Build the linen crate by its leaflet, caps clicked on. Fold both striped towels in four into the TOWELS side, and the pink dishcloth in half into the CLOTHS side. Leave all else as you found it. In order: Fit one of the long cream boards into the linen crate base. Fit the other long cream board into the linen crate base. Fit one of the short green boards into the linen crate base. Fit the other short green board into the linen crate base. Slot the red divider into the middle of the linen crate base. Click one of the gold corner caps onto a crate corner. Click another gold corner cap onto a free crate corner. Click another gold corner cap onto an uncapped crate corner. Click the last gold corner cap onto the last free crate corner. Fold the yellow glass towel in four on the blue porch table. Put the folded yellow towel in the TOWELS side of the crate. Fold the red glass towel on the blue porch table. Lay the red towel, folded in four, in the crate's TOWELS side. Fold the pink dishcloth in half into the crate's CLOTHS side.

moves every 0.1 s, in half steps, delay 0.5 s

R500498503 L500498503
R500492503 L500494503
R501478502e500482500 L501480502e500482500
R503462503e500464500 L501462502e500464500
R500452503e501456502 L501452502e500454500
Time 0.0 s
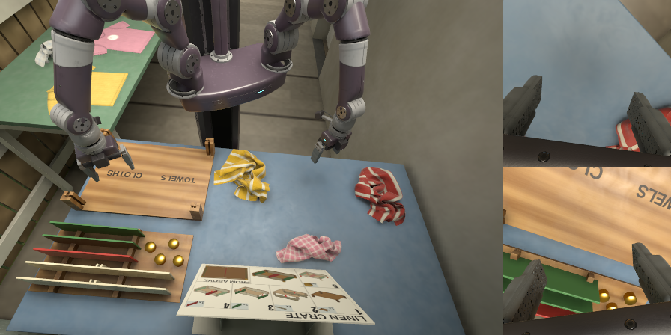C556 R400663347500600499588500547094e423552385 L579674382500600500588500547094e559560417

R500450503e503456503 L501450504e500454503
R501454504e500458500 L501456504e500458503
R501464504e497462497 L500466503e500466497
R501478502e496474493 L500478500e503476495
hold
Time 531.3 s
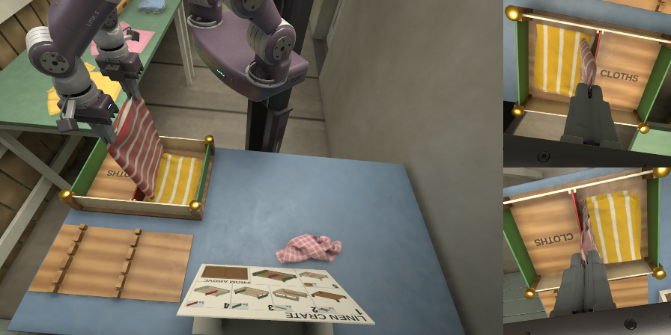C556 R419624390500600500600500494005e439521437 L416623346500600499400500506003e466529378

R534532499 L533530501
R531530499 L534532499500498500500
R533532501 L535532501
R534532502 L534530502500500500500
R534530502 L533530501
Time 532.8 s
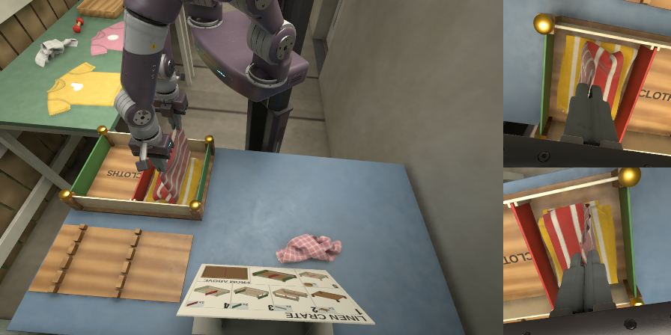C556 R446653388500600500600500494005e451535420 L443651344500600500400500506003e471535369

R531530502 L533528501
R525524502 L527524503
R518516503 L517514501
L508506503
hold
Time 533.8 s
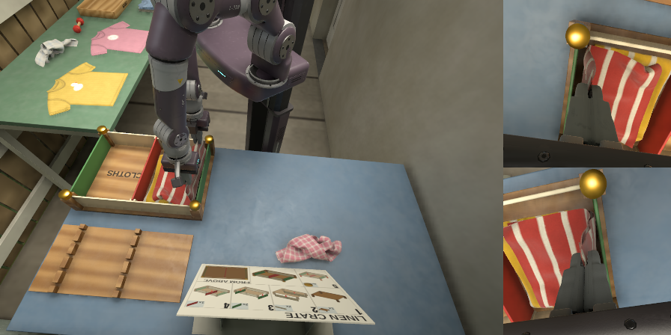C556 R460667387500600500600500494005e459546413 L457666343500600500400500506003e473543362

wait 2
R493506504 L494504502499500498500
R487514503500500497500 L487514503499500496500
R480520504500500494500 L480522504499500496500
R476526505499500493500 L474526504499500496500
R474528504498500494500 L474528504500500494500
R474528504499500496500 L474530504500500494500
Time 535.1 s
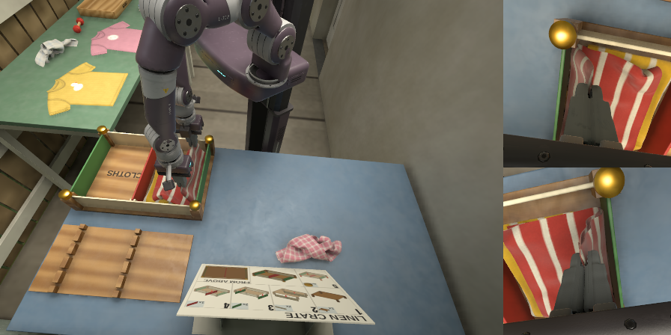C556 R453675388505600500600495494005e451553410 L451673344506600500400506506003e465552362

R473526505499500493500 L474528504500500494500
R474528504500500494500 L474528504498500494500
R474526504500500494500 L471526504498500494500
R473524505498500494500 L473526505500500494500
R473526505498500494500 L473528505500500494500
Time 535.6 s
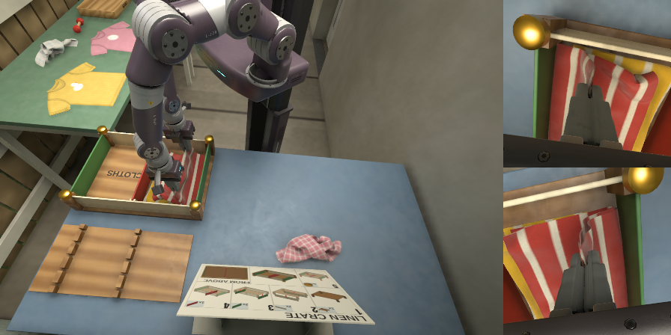C556 R446683388511599499599489494005e442561409 L443682344511599499401511505003e458563363

R473526505499500493500 L473528505498500494500
R473524505499500493500 L471526504498500494500
R473526505499500493500 L471528504500500494500
R476524505 L474526504499500496500
R480518504499500496500 L480520504499500496500
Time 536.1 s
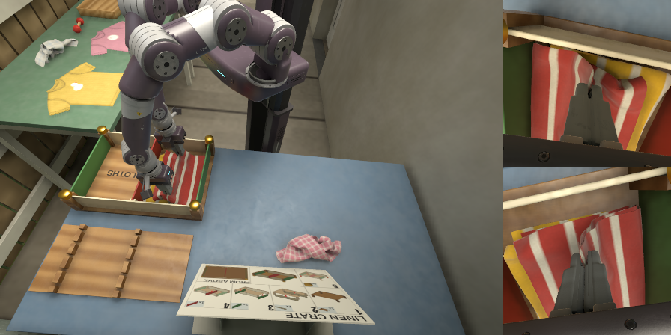C556 R438691389517599499598483494005e434569410 L435690344518598500402518505003e453575366

R487512503 L487512503
R494506502 L494506502
hold
L501498502
hold
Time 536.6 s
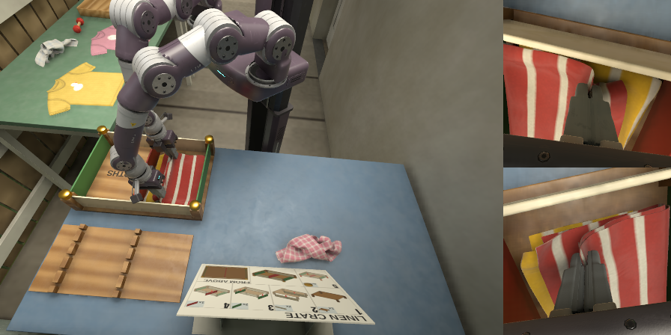C556 R431698389523597499597477494005e426578412 L428698345523597499403523505003e449588369

hold
hold
hold
L500498500
hold
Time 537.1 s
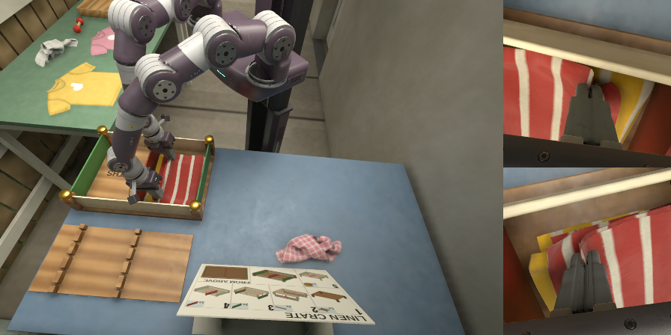C556 R429700389524597498597476494005e425579412 L426700345524597499403524505003e449589369

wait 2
R500500503 L498500501
R498504504 L498504501
R498508504 L498508504
R497508503 L497508503
R497506503 L498506501
R498504501 L500504503
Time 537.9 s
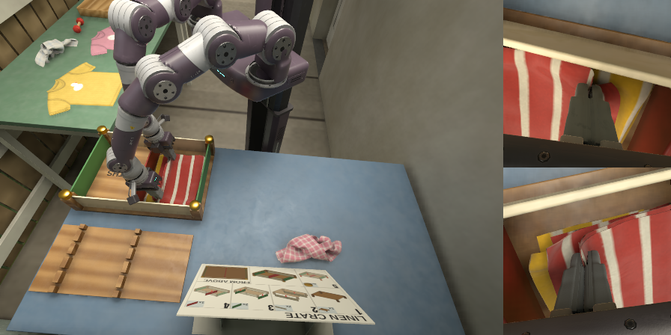C556 R429700389524597498597476494005e425579412 L426700345524597499403524505003e449590369

hold
hold
hold
hold
R500498503500500500529 L501498502499500498527
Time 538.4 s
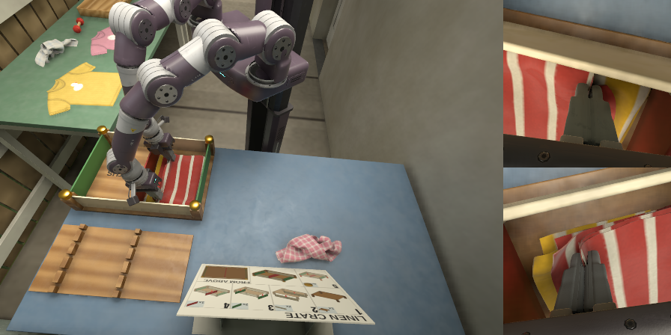C556 R428702389524597499597476494005e425582413 L425702345524597499403524505003e449593369

hold
hold
hold
hold
hold
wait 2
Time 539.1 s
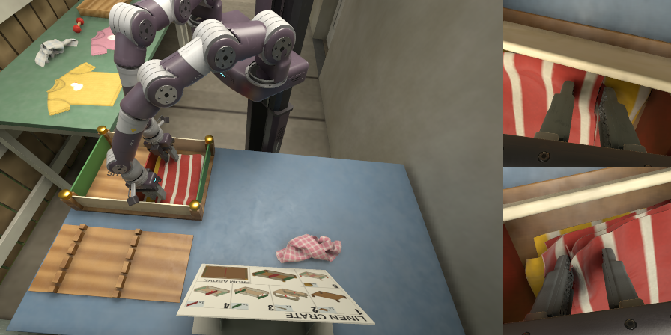C556 R428702389524597499597476494034e425582413 L425702345525597498403525505030e449593369

R497486503 L498486501501500502500
R493472501500500503500 L496470501501500504500
R496460501501500510500 L498456501499500511500
R500450503500500518500 L504450502500500518500
R503446503503500524500 L508444501501500523500
R504448502504500526500 L510446502503500524500
R504458502503500521500 L508458501502500520500
R503470500500500516500 L506470500501500513500
R498486501 L501484502501500507500
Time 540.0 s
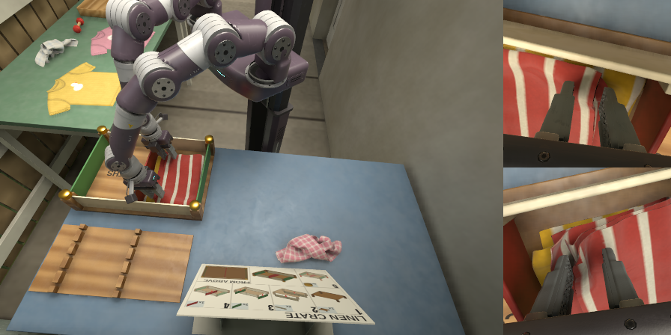C556 R427695389519598499598481494034e427572412 L424695345518598499402518505030e450581368

R500496503
R500498503
hold
hold
hold
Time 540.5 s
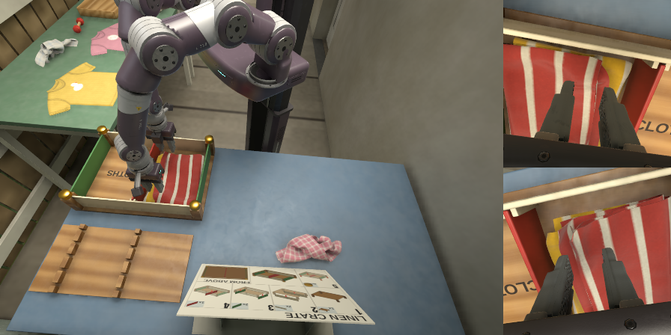C556 R428684389500600499600500494034e434562411 L426684345500600500400500505030e455567366

hold
R497496503500498500494 L500496503500492500500
R491492502500496500500 L500492503500482500500
R489486502500496500500 L500490503499474498500
R487484501500494500500 L500488503499468498500
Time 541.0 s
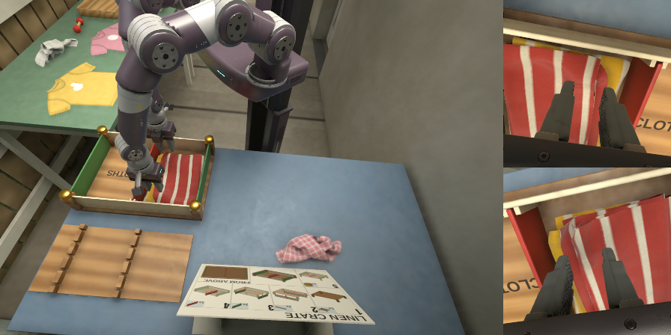C556 R428684389500600500600500494034e435562411 L426684345500600500400500506030e455567366

R484484500500494500500 L497488503500464500500
R484484500500494500500 L497488503500464500500
R484484500500494500500 L497488503500464500500
R484484500500494500500 L500488503500466500500
R483486502500494500500 L500488503500466500500
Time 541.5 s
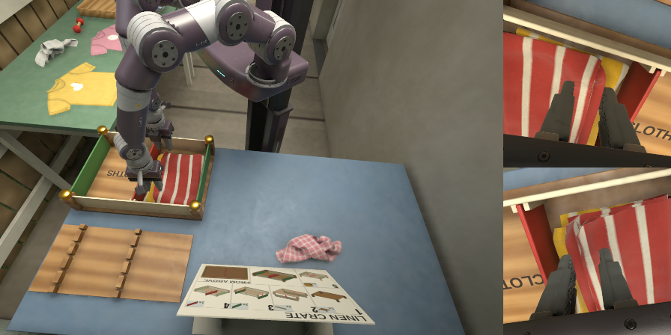C556 R425682389500600500600500498028e433560412 L426683345500600500401500487030e455565366

R480488502500494500500 L497488503500464500500
R479490500498492501500 L497488503500464500500
R480490499498492501500 L497490503500466500500
R482492500500494500500 L497490505500466500500
R480494502500494500500 L495490504500464500500
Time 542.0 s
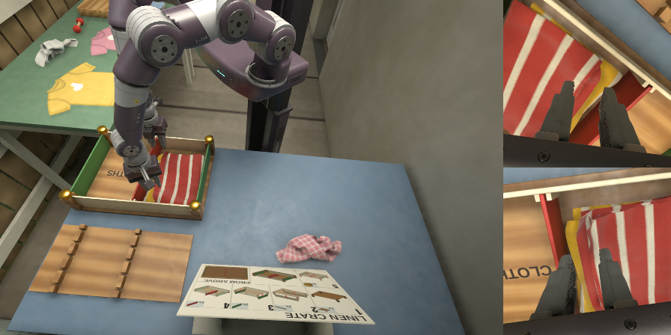C556 R421678389501600500600499503028e430557414 L425680345500600500411500454030e455563367

R479496500500494500500 L495492504500464500500
R479498500500494500500 L494494505500464500500
R479500500500494500500 L494494505500464500500
R480500502500494500500 L494494505500466500500
R480498502498494501500 L494494505500466500500
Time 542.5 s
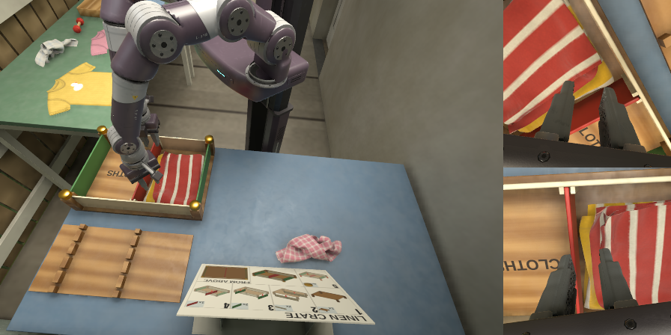C556 R415676388500600500599500510028e427556416 L424678345500600500432500426030e455562367

R480498502500494503500 L492496507500466500500
R479498500501494502500 L492496507500466500500
R479498500500494500500 L492498507500466500500
R479498500500494500500 L492498507500464500500
R479498500500494500500 L490498506500464500500
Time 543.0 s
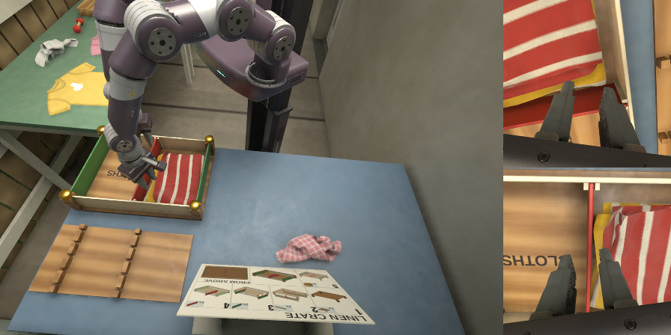C556 R409676388500600500599500516028e423558417 L422676346500600500461500408030e454561368

R479498500500494500500 L490498506498464501500
R480498499500494500500 L492498507498466501500
R482498500498494501500 L492498507500466500500
R480498502498494501500 L491498508500464500500
R479498500500494500500 L492498507500464500500
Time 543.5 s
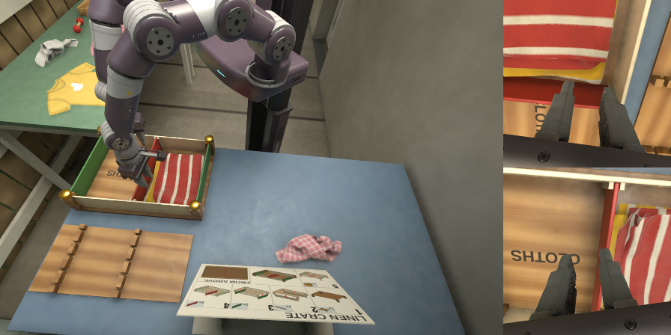C556 R402676387500600500598500522028e420560418 L419676348500600500495500400030e453562369

R479498500500494500500 L492498507500466500500
R479498500500494500500 L491498505500466500500
R482498500500494500500 L491498505500466500500
R486498499498494501500 L494498505500474500500
R490498501 L497498505500482500500
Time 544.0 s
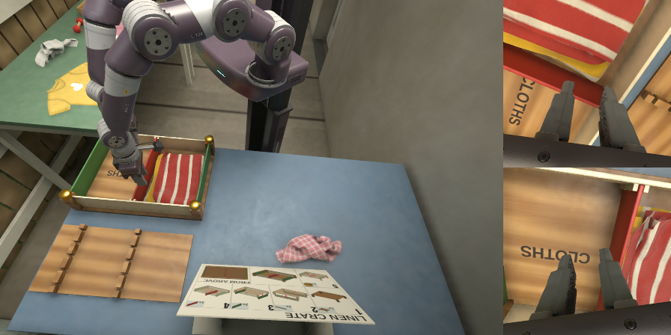C556 R396676387500600500596500528028e417562420 L417676349500600500529500404030e452563371

hold
hold
hold
B499502502
B497507510
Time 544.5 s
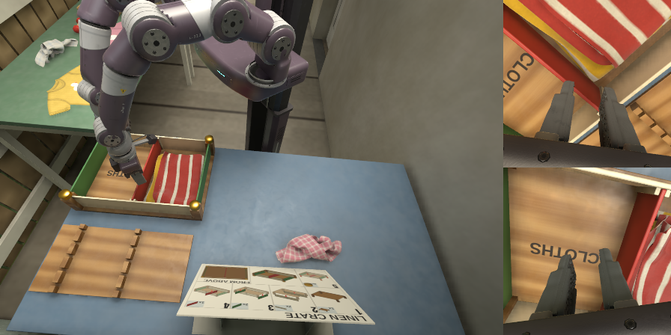C556 R391676386500600500594500533028e415563421 L414676350501600500554500416030e451564372

B494514521
B491522532
B488529542
B485535552
R504498499 B482539559
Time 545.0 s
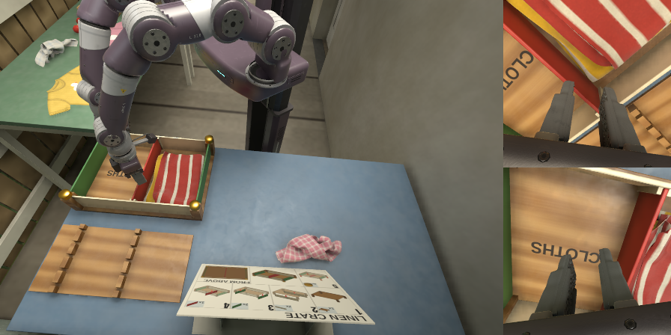C556 R393676384500600499594500534028e417563419 L416676349501600500556499417030e453564370

B479543565
B478547570
B476550575
B476551577
B476551577
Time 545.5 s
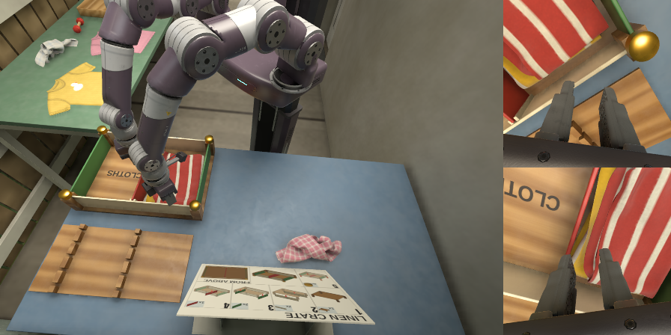C556 R424676357500600500587500550028e441563396 L453676326501600500569500428030e485563355

B476550575
B477548572
B479545568
B481541561
B483536555
